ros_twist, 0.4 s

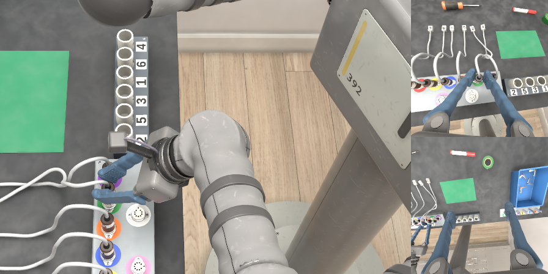R 461 -525 321, 0 0 -100, -38 -93 0, 124. L 471 -129 110, 51 -37 -78, -61 -79 -3, 19. Camera 591 301 1097, -27 -39 -88, -89 46 6

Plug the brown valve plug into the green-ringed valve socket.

right_twist: {linear: {x: 0.000, y: 0.000, z: 0.000}, angular: {x: 0.00, y: 0.00, z: 0.00}}
right_gripper: {position: 0.124}
left_twist: {linear: {x: 0.000, y: 0.000, z: 0.000}, angular: {x: 0.00, y: 0.00, z: 0.00}}
left_gripper: {position: 0.000}
